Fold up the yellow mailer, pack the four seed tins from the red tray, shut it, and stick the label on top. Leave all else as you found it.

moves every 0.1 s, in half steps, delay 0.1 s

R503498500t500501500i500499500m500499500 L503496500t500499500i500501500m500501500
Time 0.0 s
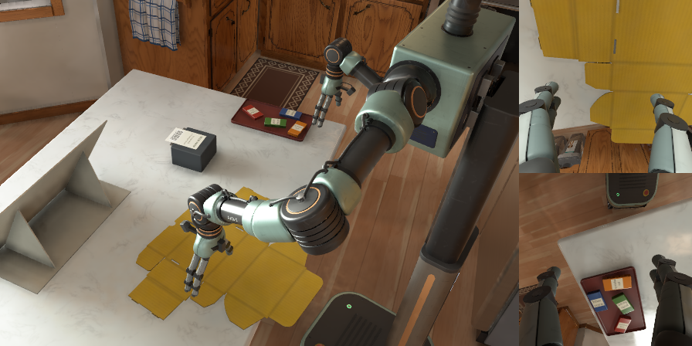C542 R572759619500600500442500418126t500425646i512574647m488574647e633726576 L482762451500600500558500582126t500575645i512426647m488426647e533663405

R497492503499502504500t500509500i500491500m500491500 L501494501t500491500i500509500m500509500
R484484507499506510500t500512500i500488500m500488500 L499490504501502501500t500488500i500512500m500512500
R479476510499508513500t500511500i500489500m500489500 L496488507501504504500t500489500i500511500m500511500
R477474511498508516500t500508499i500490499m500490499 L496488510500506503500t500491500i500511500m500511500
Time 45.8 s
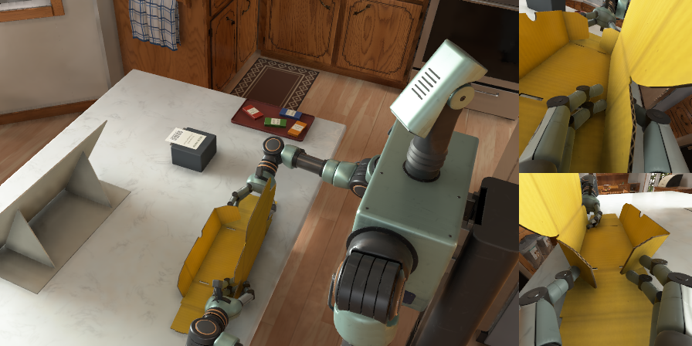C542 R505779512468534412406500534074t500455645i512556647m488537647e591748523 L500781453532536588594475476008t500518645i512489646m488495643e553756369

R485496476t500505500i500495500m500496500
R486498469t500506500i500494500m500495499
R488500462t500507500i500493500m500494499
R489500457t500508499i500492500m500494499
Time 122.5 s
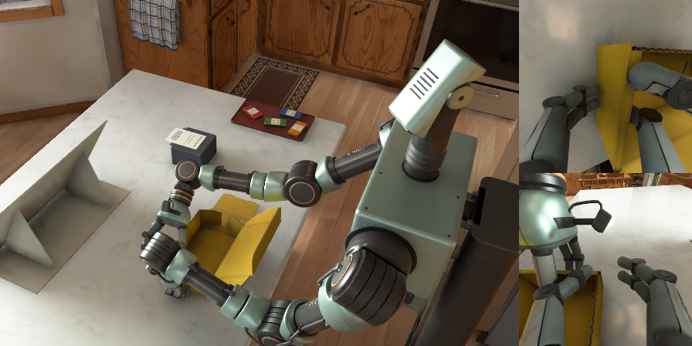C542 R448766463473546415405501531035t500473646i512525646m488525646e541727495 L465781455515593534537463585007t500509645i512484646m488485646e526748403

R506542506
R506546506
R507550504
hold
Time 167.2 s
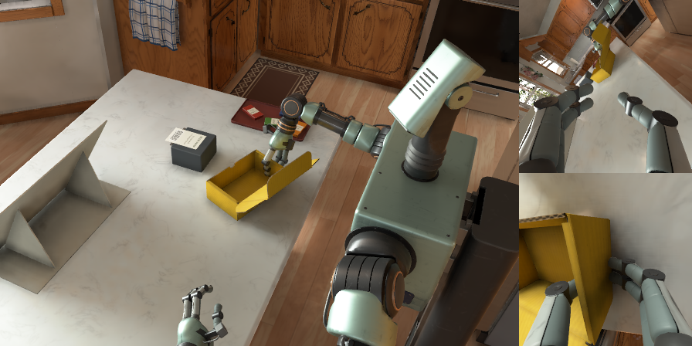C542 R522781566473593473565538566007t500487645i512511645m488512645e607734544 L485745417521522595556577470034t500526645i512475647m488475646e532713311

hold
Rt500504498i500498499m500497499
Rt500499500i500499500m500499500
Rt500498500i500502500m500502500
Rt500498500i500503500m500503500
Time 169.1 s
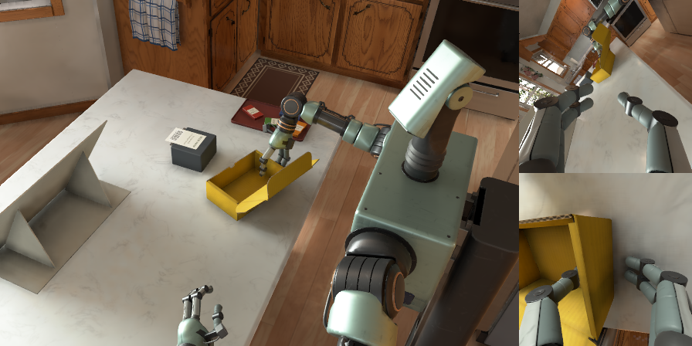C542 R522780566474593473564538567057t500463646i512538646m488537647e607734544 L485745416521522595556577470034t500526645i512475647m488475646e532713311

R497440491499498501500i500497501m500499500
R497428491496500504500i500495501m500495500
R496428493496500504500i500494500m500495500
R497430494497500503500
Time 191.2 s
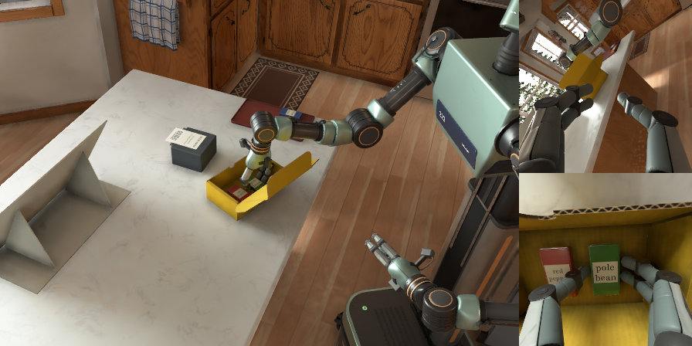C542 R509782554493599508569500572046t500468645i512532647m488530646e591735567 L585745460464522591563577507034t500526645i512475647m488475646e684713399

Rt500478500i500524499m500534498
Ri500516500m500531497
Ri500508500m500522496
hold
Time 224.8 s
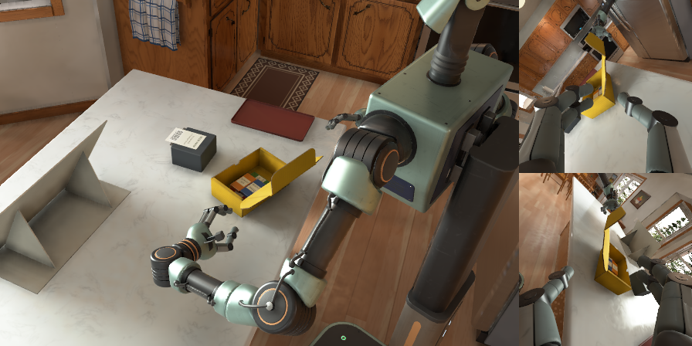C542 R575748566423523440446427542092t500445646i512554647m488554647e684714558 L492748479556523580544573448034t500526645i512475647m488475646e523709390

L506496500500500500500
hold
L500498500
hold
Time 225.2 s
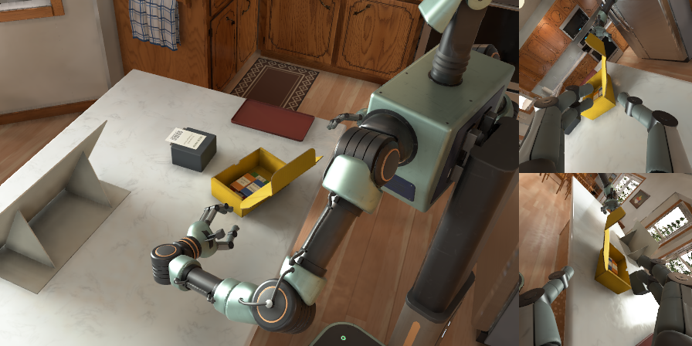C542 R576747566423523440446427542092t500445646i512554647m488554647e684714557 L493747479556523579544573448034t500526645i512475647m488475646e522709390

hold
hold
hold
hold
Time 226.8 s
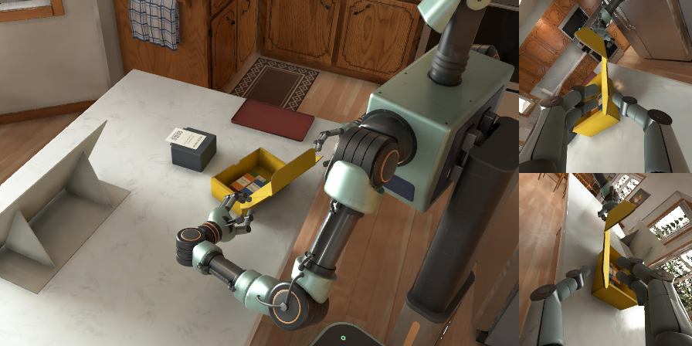C542 R560753554422522441447426542034t500471646i512522647m488522647e668729541 L504753497556522580544573448020t500519645i512482646m488481646e531721401

R487504487t500511497i500491497m500489497 L514504517
R494502491t500503499i500498499m500499499 L510502510
Rt500508498i500494498m500495498
Rt500499501i500503501m500504501
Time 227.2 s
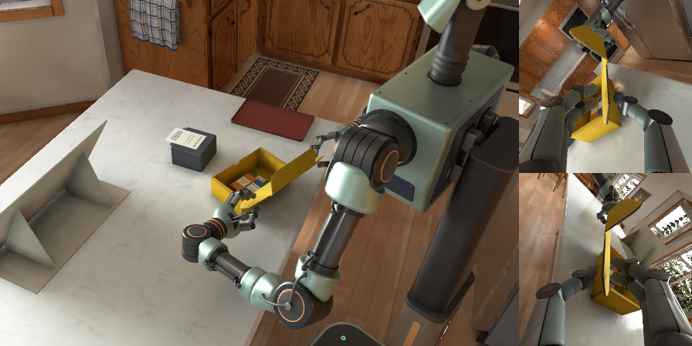C542 R557754552422522441447427542019t500480644i512516646m488516645e664731537 L507754501556522580544574449021t500520645i512481647m488481647e533724404

Rt500501500i500499500m500499500
Rt500506499i500496499m500495499
Rt500499501i500501501m500501501
R501498499501500501500i500504501m500503501
Rt500496502 L501498501
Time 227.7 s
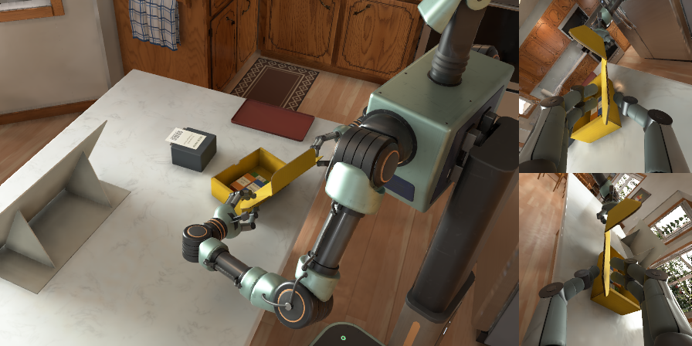C542 R557754552422522441447427542013t500484644i512514645m488514645e664731537 L507754500556522580544574449021t500520645i512481647m488481647e534724404

hold
hold
hold
Rt500505500i500495500m500496500 Lt500495500i500506500m500506500
hold
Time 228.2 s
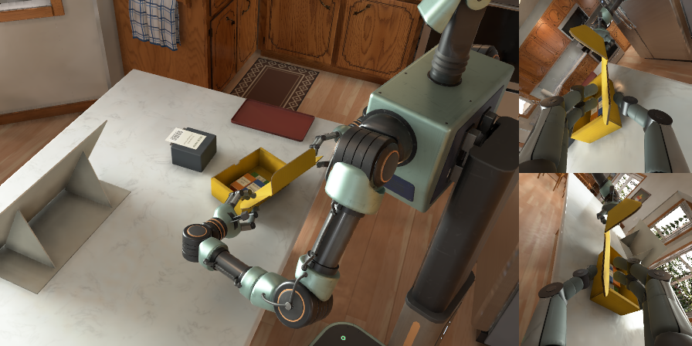C542 R557754552422522441447426542022t500480646i512519647m488518646e664731537 L507754501556522580544574449021t500520645i512481647m488481647e534724404

Rt500505500i500495500m500496500
Rt500505500i500495500m500496500 Lt500495500i500506500m500506500
Rt500505500i500495500m500496500 Lt500495500i500506500m500506500
Rt500505500i500495500m500496500 Lt500495500i500506500m500506500
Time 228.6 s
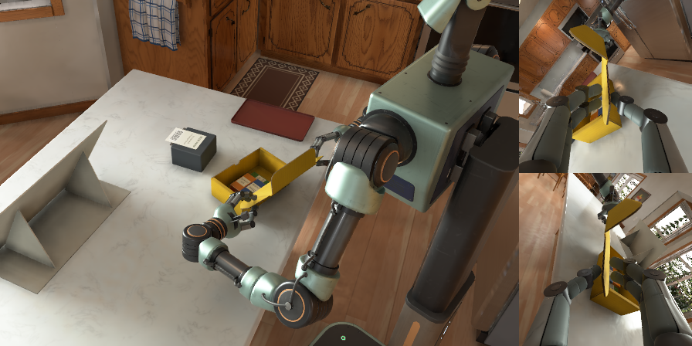C542 R557754552422522441447426542010t500486646i512513647m488514646e664731537 L507754501556522580544574449008t500514645i512488647m488488647e534724404

Rt500505500i500495500m500495500 Lt500495500i500506499m500506499
Rt500505500i500495500m500495500 Lt500495500i500505500m500505500
Rt500505500i500495500m500495500 Lt500498499i500502499m500502499
Rt500500499i500499499m500495500 Lt500494497i500505498m500505498
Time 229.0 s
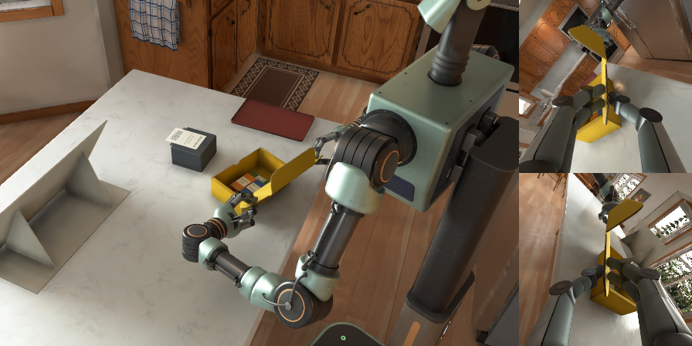C542 R557754552422522441447426542001t500491646i512509647m488509647e664731537 L507754501556522580544574449000t500510646i512493647m488493647e534724404

Rt500504498i500497498m500498499 Lt500490494i500508495m500508495
Rt500508496i500494497m500496498 Lt500489494i500509495
Rt500513494i500491496m500493496 Lt500488495i500509496m500509496
Rt500513494i500490496m500492496 Lt500489495
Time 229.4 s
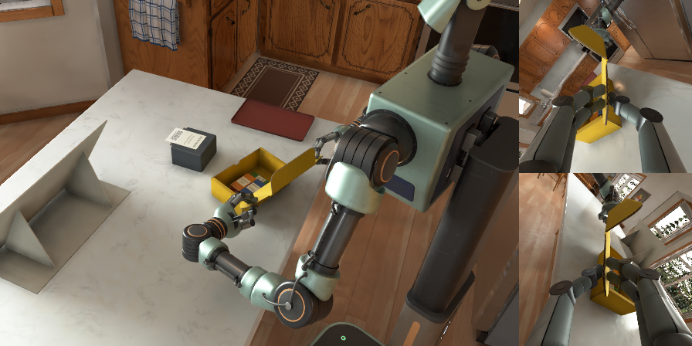C542 R557754552422522441447426542000t500491646i512508647m488508647e664731537 L507754501556522580544574449000t500509645i512494646m488494646e534725404

R503498500504494496500 L501496499496506504500
R501496501510486490500 L500494500489516511500
R497494503516480485500 L499492504483522517500
R497494503517478483500 L499494504480524520500
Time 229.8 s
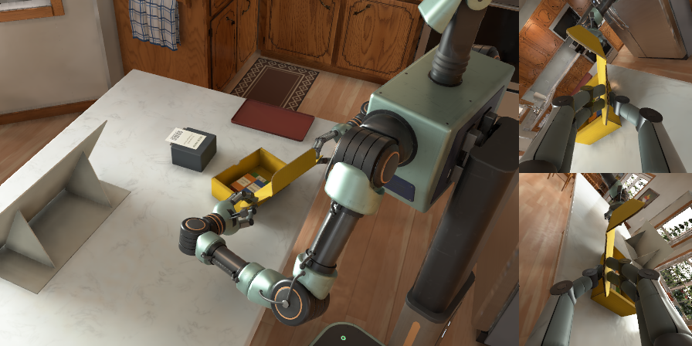C542 R557754552427529437441427535000t500492645i512508647m488507646e662731539 L507753501561529574536573442000t500509645i512493646m488494646e532725406

R497492503517480483500 L497494503481522518500
R496492504514482486500 L497492503484518513500
R496492504514484489500 L499490504486516511500
R497492503513486490500 L499490504489516511500
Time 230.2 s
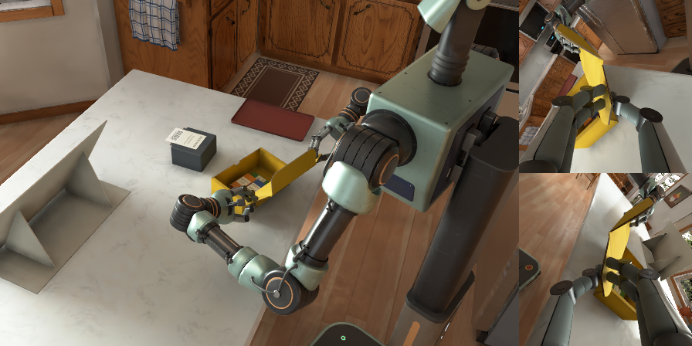C542 R556753552441543432430431518000t500492646i512508647m488507646e654733543 L506753502566545560518568429000t500510645i512493646m488494646e528726413

R496488504511486489500 L497488506490514510500
R490484504511486489500 L496484510491510508500
R484480504509490492500 L497480514493508507500
R482480501504494496500 L501480518
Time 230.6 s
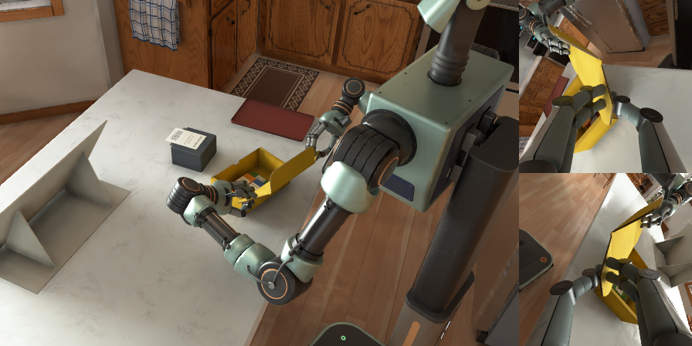C542 R554751553451553431423436505000t500491646i512508646m488507646e645734545 L505751503568553551507564423000t500510645i512493646m488495646e525727420

R480480497 L506482523m500506497
R477482491 L510482527
R475484486 L514484526
R475488483501498501500 L517486526500502503500
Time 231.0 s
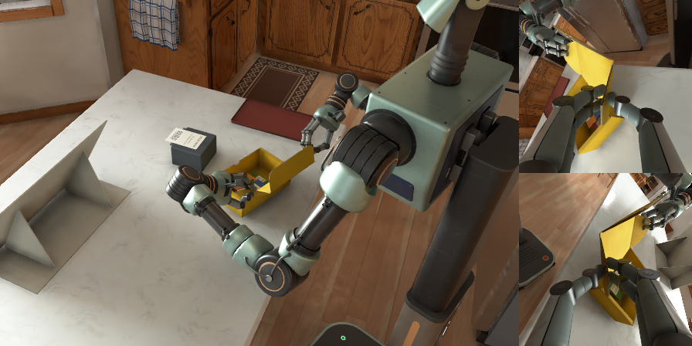C542 R550747553453555431422437503000t500492645i512507646m488508646e638735545 L505747508568555549505563422000t500509645i512494646m488493647e524728426

R476490481503498500500 L517490526500504503500m500511496
R480492480501498499500m500488495 L518492524
R485496482500498500500t500510496m500485493 L518496519500500500500m500515493
Rt500510496m500485493
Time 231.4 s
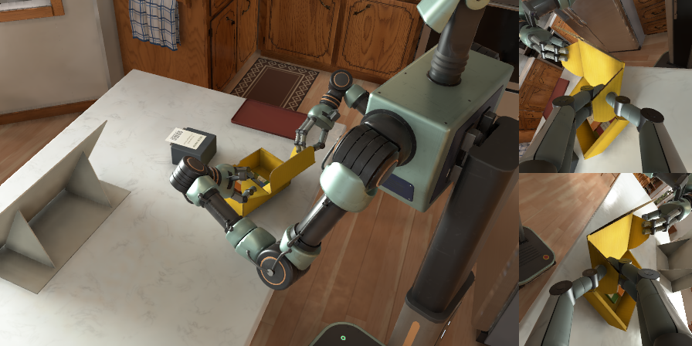C542 R546746551456557431421439499001t500493644i512508647m488513648e631735542 L507746511568557546502561421001t500509644i512493647m488490649e525729432

R492498489t500511496m500487494 L515496513i500509496m500513494
hold
hold
hold
R493496493493508507500t500508497i500492496m500489495 L507494510507494493500t500491497i500506496m500510494
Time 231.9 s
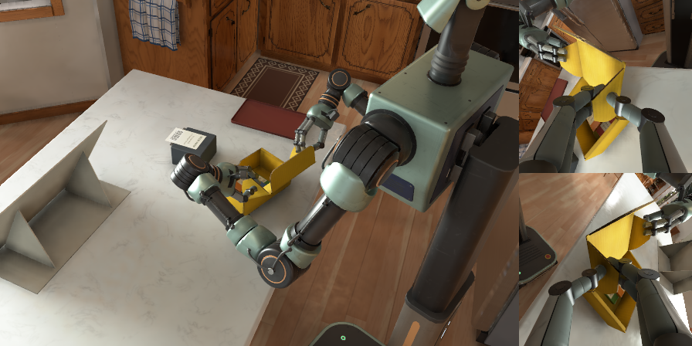C542 R546746551457558431421439498001t500493644i512508647m488513648e629735542 L507746511568558545501561420001t500510644i512494647m488490648e525729433

R494494497490512510500t500496500i500504498m500500497 L503492509511488489500t500503500i500494499m500498497
R492492497487516513500t500482501i500517499m500513498 L503490511514484489500t500517502i500483500m500485499
R489490494484520515500t500480502m500517499 L507490513516482487500t500521502i500484500m500485499
R490490493483522517500t500477501i500519500m500518499 L507490513516480485500t500520501i500480500m500481499
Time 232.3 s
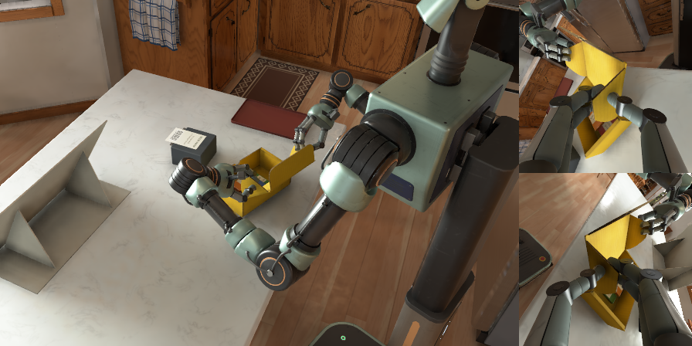C542 R544744552450552431424435507016t500484644i512516646m488517647e634735542 L506744513568552553509565425017t500519645i512486646m488484647e526729429

R493492496483522517500t500483500i500511500m500510500 L507492510517478483500t500515500m500489500
R490494496484520515500t500487500m500504500 L506494511518478485500i500492500m500494500
R489494494484520515500 L506494511517480486500
R490496493484520515500t500498500 L507496513516480485500
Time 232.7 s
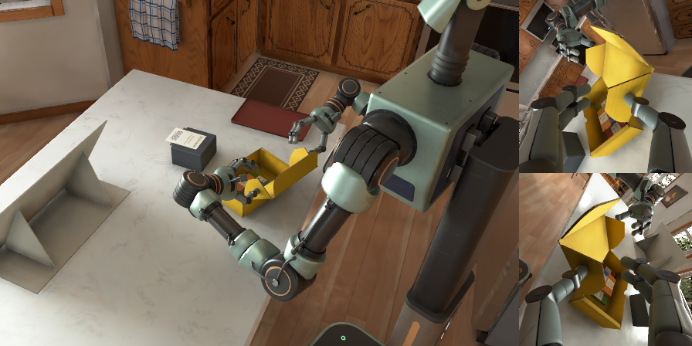C542 R542743551435538434434429524051t500462645i512530646m488531647e641735539 L507743515564538567526571435051t500538645i512470646m488470647e529729422

R492498491486518514500t500501501m500499500 L508496511516482485500t500497500
R494496491489516514500t500504501 L511498509514484489500t500495500
R496496493489514514500t500505501 L508498506513486490500t500494500
R499498496490512510500t500506500 L504498501510488490500t500495500
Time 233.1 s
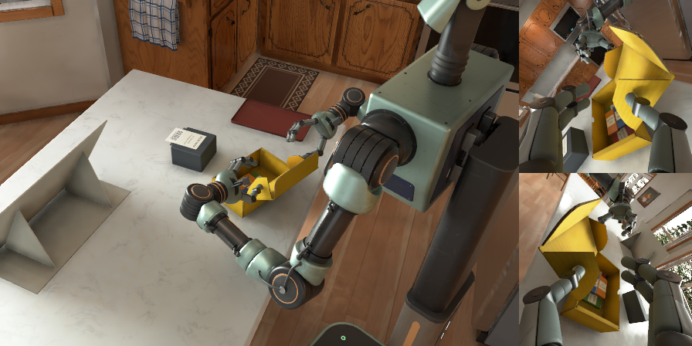C542 R540742550426527439443427537051t500462646i512530646m488530647e645736536 L508742517559527576539573444049t500537645i512470646m488470647e532729419

R504498504493510507500t500505500 L496498496507490493500t500496500
R524498524493510507500t500504500 L478498474507490493500t500497500
R546500544491512508500t500503500 L459500453509488492500
R563508550490512510500 L455508437509488492500
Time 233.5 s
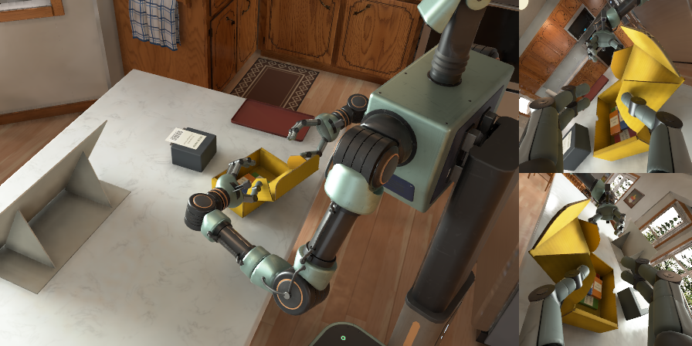C542 R541742552420519443450426545045t500468646i512530646m488530647e650735535 L506742516554519582547574452044t500531645i512470646m488470647e533728414

R570518543491512508500 L462518430509490492500
R573534526491510508500 L479534428509490492500t500501500
R568546506491510508500t500499500 L499546434509490494500
R547556485493508507500 L517554452509490494500
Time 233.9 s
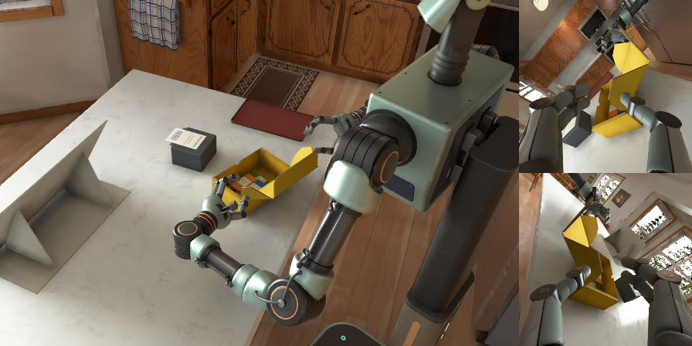C542 R555745561415510449459426554043t500470646i512530646m488530647e667729543 L498745502549510587555573460043t500530645i512470646m488470647e530722403

R523552469494506506500 L531552478506494494500
R507530476497504503500 L525532495
R503510492
R501500499 L501500501500500500500
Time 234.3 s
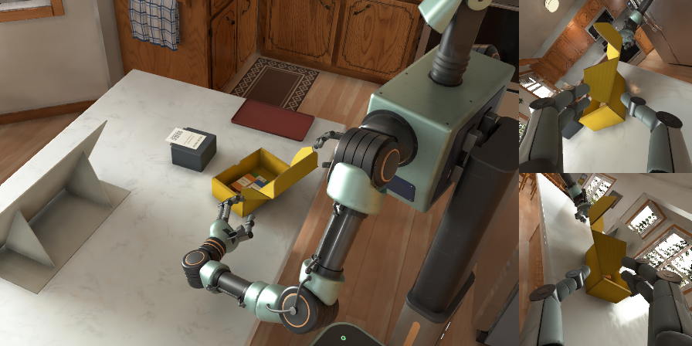C542 R561755557412505453465427559044t500469646i512530646m488530647e671728536 L502755496545505589560573466044t500531645i512470646m488470647e536723401

hold
hold
hold
hold
R500500497
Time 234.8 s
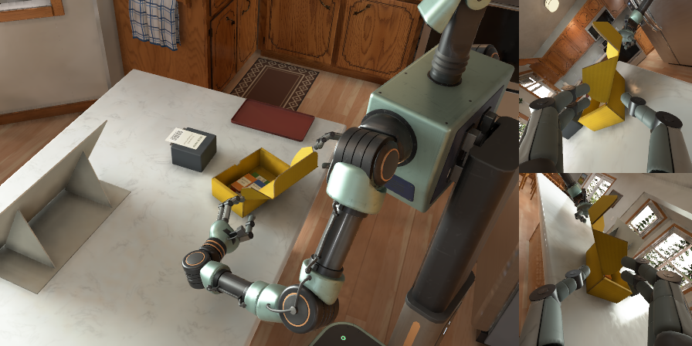C542 R561755557412505453464427559044t500469646i512530646m488530647e671728536 L502756496545505589560573466044t500531645i512470646m488470647e536723401

L501498499
hold
hold
hold
R497508477503502509500 L523508506507496504500
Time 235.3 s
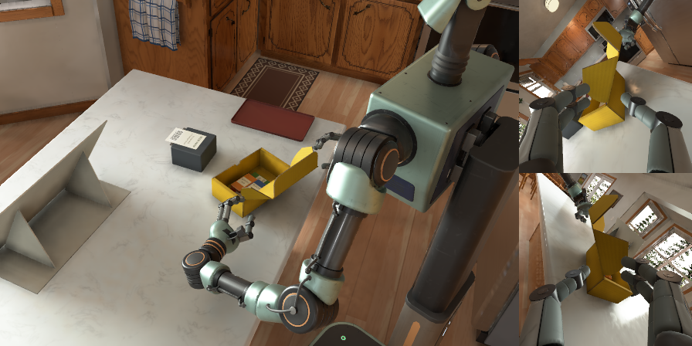C542 R561756557412505453464427559044t500469646i512530646m488530647e671728536 L502756496545505589560573466044t500531645i512470646m488470647e536723401

R489518457506506514500 L541518513514494506500
R476510453501506513500 L545510526513494501500
R465492464499506507500 L535492536507496499500
R465482479500502500500 L521482535500500500500
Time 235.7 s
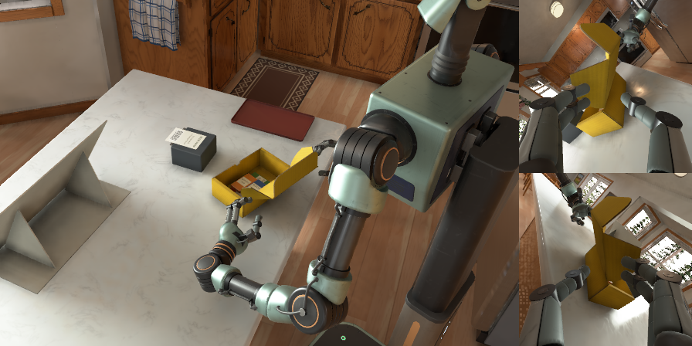C542 R558758550410499456472424559044t500469646i512530646m488530647e667731527 L508758499542499591559576473044t500531645i512470646m488470647e542726402

R470482490503496497500 L511482531497504503500
R475484491507490493500 L510484527493508507500
R477486489510488490500i500500501 L511486526490510510500
R479490484511488489500 L514490523489512511500
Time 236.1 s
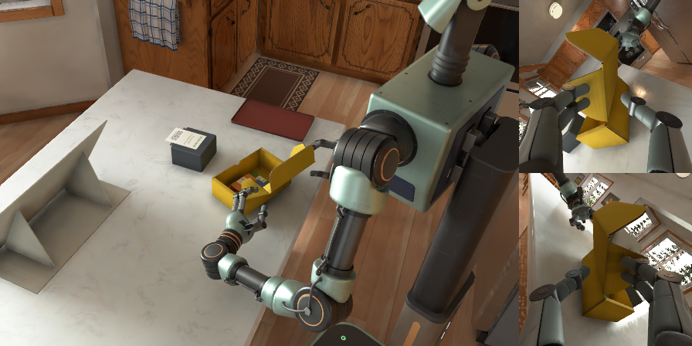C542 R551755547411502454469423556044t500469646i512530646m488530647e662732524 L511755506544502590557577471044t500531645i512470646m488470647e544728405

R483494483511486489500 L517494520489514511500
R490496487509490492500 L514496511491510508500
hold
hold
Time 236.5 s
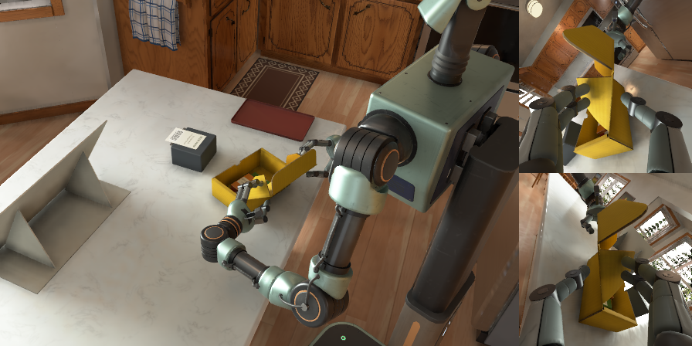C542 R548754544416512447459422548044t500469646i512530647m488530647e657734524 L514754510550512586549578461044t500531645i512470646m488470647e543729409

R501498499
Rt500505500m500495500 L503498500t500496501m500505500
R494496494504496499500 L506496506497504503500t500496500
R490496490507494496500t500505500m500495500 L511494511494506506500t500495500m500505500
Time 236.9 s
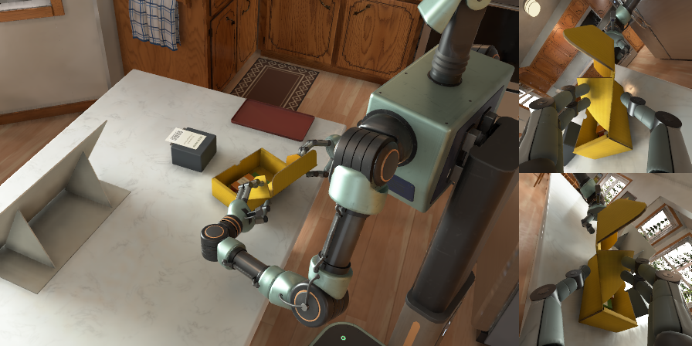C542 R547754544416513447458422547041t500471646i512530647m488528647e657734524 L514754510551512585548578460041t500530646i512470646m488472647e543729409

R489496489504496496500t500505500m500495500 L513496513494504506500t500495500m500505500
R490498487t500505500m500495500 L514498514497502503500t500495500m500505500
R492500486t500501500m500495500 L514500511t500495500m500505500
R493500484t500501500i500498500m500499500 L515502510t500498499i500502500m500502499
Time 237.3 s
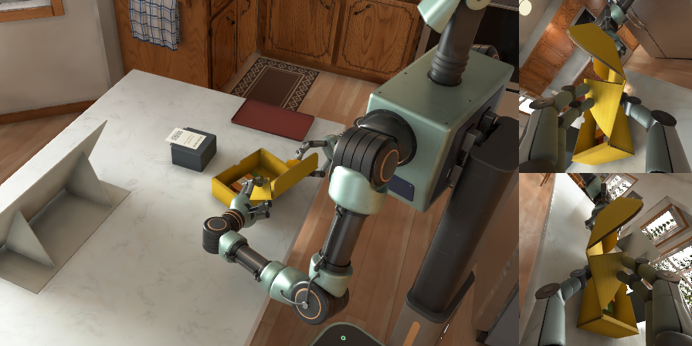C542 R545753541418516445455422544033t500476646i512530647m488523647e653735523 L516753513553516583545578456033t500524646i512470646m488477647e544730411

R494502486t500505498i500495499m500496499 L516502507t500496498i500504499m500503499
R496504487t500506498 L514502506
R497504489t500506498i500495499m500496499 L513502504t500495499i500505499m500504499
R499502490m500496499 L511502503i500503500
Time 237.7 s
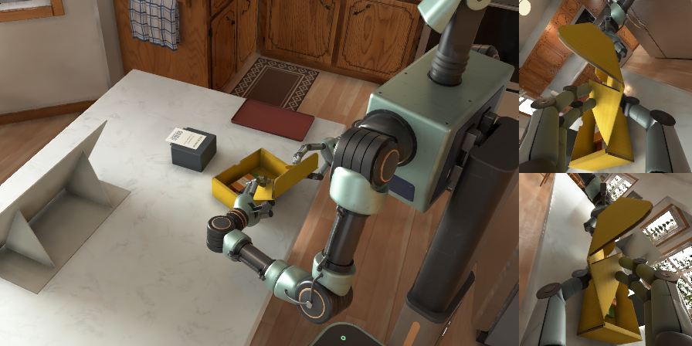C542 R543754539418516445456422544027t500480644i512526646m488521646e651735520 L519754514553516583545578456027t500521644i512473646m488480646e546731413

R500502492t500503500i500497500m500495499 L511502503t500498500
R500502492t500503500i500497500m500495499 L510502501t500498500i500502500m500503500
Rt500504499i500496499m500495499 Lt500497500i500503500m500504500
R501500496t500506499i500495499m500494499 L504500499t500496499i500504499m500504499
